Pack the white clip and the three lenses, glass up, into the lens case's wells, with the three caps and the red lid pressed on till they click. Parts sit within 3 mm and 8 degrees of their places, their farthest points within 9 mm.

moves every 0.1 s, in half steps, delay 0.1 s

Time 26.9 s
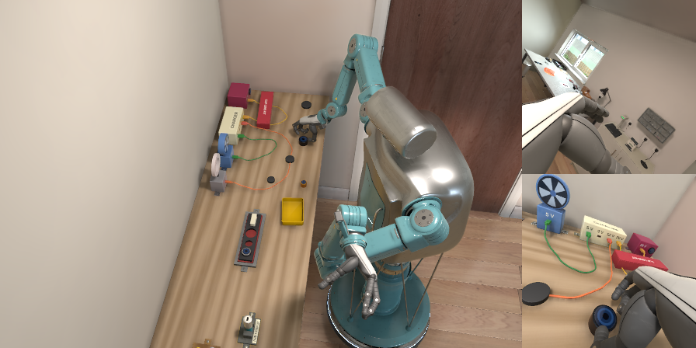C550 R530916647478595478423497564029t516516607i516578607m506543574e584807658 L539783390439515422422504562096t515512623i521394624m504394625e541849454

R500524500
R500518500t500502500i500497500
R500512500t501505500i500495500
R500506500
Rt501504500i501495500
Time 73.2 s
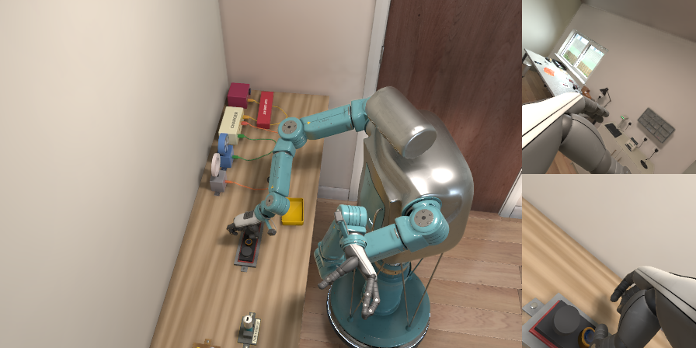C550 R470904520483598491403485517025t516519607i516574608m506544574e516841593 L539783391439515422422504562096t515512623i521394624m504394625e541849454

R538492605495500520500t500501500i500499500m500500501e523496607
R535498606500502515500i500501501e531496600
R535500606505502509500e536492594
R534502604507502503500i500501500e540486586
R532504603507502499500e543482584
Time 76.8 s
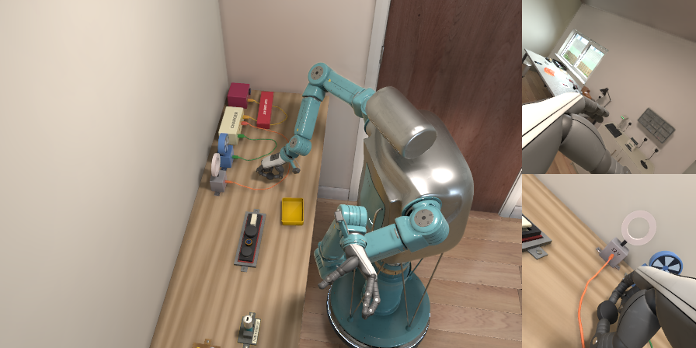C550 R492910589487599500402487516016t517525607i518567608m507544568e545831644 L539783390439515422421504562096t515512623i521394624m504394625e541849454

R478466400494500523500m500500497
R476478394492500518500e433526430
R474488394490498513500m500500497e435524422
R472492393490498507500e441522418
R470498392494498499500e447522414
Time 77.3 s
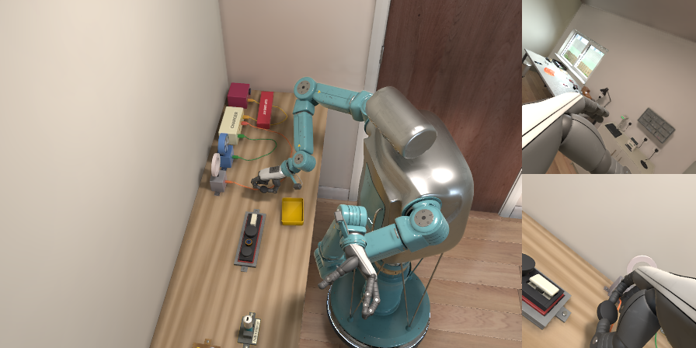C550 R485903561470595493406472517016t517525607i518567608m507544564e528838625 L539783390439515422421504562096t515512623i521394624m504394625e541849454

R470502392494498493500m500501499e453516410
R470506392498500486500e457510406
R468508393502500481500e462506397
R468516393506498477500e468504387
R469524395510498474500e479504383
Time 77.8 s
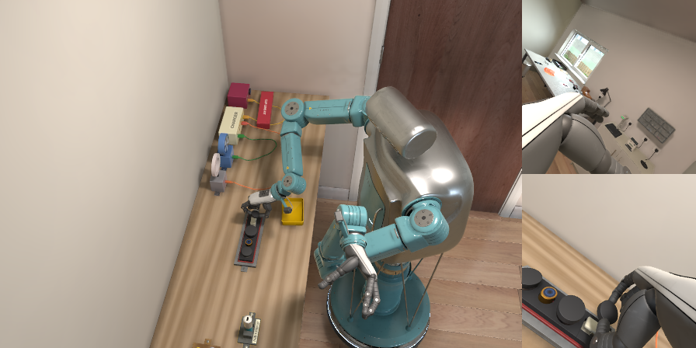C550 R477904531482598492403483517016t517525607i518567608m507545563e517841598 L539783390439515422421504562096t515512623i521394624m504394625e541849454

R477530417509500476500e490508397
R485536442509500480500
R489532471506500487500
R494524489502500495500
hold
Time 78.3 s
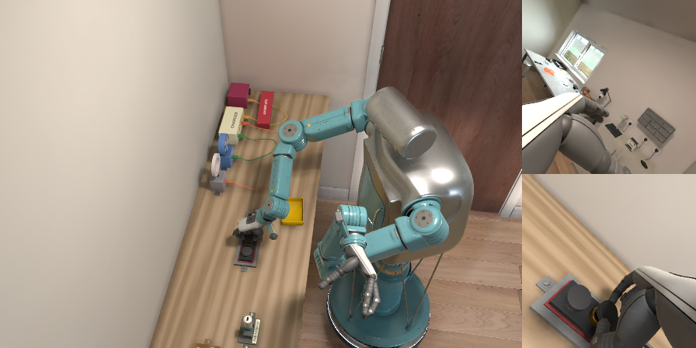C550 R473912515500600500401500517016t517525607i518567608m507545563e517844579 L539783390439515422421504562096t515512623i521394624m504394625e541849454

hold
R499500502
hold
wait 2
R499504502
R499508502
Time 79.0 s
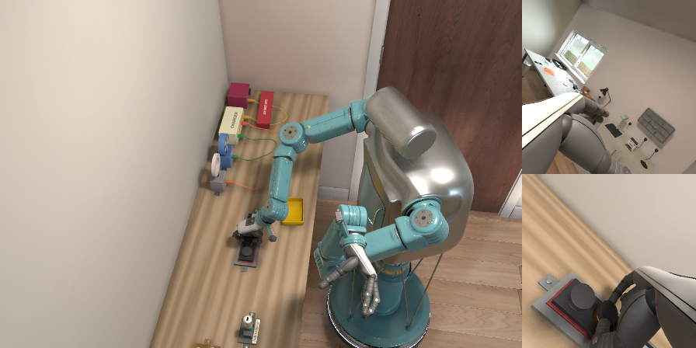C550 R473914515500600500401500517016t517525607i518567608m507545563e517844579 L539783390439515422422504562096t515512623i521394624m504394625e541849454

R499510502
R500510500
R500510500
R502508501t500506497i500493497
Rt500502499i500498499
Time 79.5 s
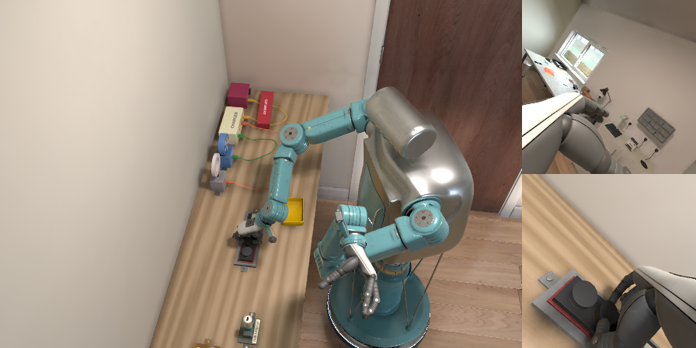C550 R473916515500600500401500517016t517525607i518567608m507545563e517846579 L539783390439515422422504562096t515512623i521394624m504394625e541849454

R500502500t500499500i500501500
Rt500498500
Rt499497500i500502500
Rt500497500i500502500
Rt500496501i500504500
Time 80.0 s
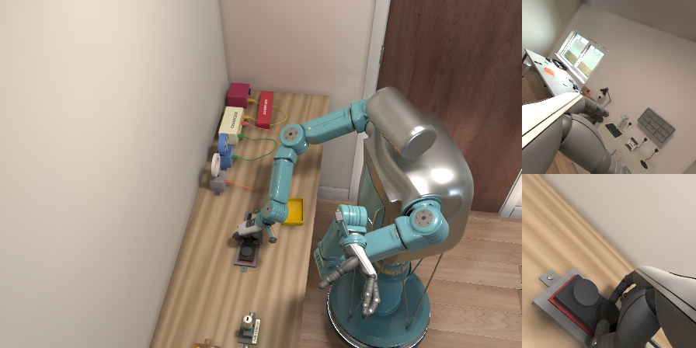C550 R473916515500600500401500517020t517522607i518570608m507545563e517846579 L539783390439515422422504562096t515512623i521394624m504394625e541849454

Rt500498500m500499503
Ri499502500m500499506
hold
Rm500500506
Rm500500506
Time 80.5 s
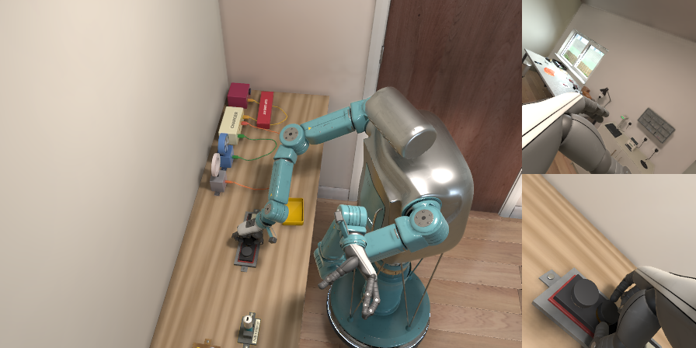C550 R473916515500600500401500517023t517520607i517573608m507544569e517846579 L539783390439515422422504562096t515512623i521394624m504394625e541849454

hold
hold
R500488500
R497480501
R485482500
